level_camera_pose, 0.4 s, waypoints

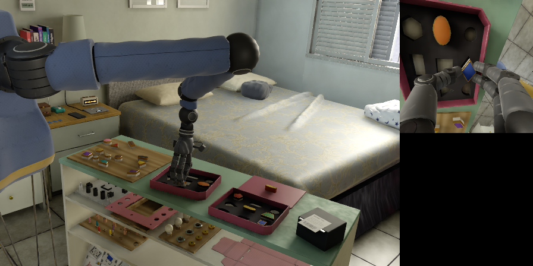R -41 741 1463, -7 99 -16, -40 -17 -90, 22, tips 0 -21 177, 15 24 178, -15 23 178. Base. Camera 798, 2 35 94, 100 -5 0
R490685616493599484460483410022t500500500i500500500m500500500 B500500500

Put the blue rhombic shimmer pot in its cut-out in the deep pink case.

R490688616493599485460483410007t500505499i500496499m500497499
